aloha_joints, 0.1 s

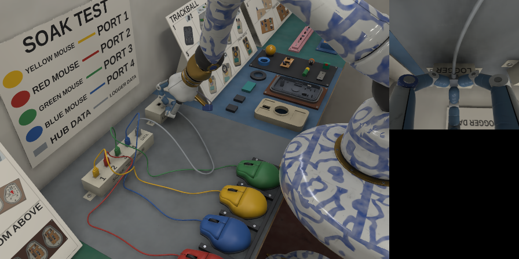R joints -6 52 -22 109 -50 -22 -9, 622 -92 42, 56 -2 -83, 43 87 26, 13, tips 0 -17 132, 14 7 132, -9 5 131. Torso joints 587. Base. Camera 131 616 675, 37 -66 -65, -87 -49 0
[-0.110, 0.908, -0.380, 1.909, -0.867, -0.391, -0.158, 0.09, 0.000, -0.017, 0.132, 0.014, 0.007, 0.132, -0.009, 0.005, 0.131, 0.587, 0.000, 0.000, 0.000]

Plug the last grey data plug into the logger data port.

[-0.111, 0.916, -0.383, 1.906, -0.861, -0.395, -0.161, 0.12, 0.000, -0.018, 0.132, 0.015, 0.008, 0.132, -0.011, 0.006, 0.131, 0.587, 0.000, 0.000, 0.000]
